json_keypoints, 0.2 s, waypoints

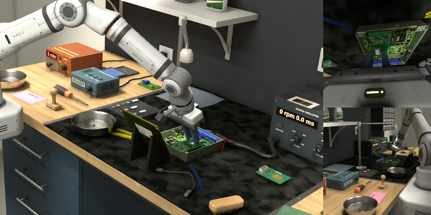R 480 -587 51, 39 -2 -92, 6 100 0, 23. Camera -702 -1599 796, 66 65 -38, 72 -69 6
{"arm": {"points": [433.5, -584.5, 162.1, 478.6, -608.3, 51.3, 481.0, -565.4, 51.5]}}

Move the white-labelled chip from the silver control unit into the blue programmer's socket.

{"arm": {"points": [447.2, -584.9, 149.3, 491.0, -607.2, 38.0, 493.4, -567.2, 38.1]}}
